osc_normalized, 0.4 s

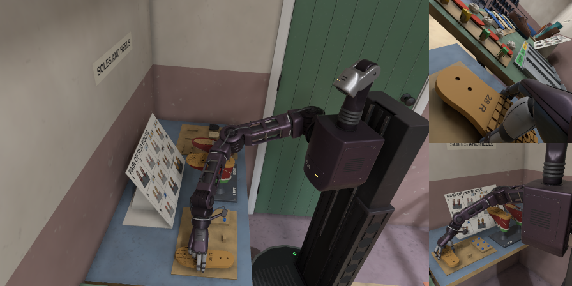R 528 111 789, 0 0 -100, 26 97 0, 69, tips 13 -1 105, 20 82 107, 5 79 105, -8 34 51, -18 33 46. Base. Camera 669 707 1676, -21 -80 -56, -98 21 6

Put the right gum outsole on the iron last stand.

[0.004, -0.003, 0.042, 0.000, 0.000, 0.000, -0.35, 0.000, 0.000, 0.000, 0.000, 0.000, 0.000, 0.000, 0.000, 0.000, -0.006, 0.005, -0.022, -0.003, 0.011, -0.017, 0.000, 0.000, 0.000]
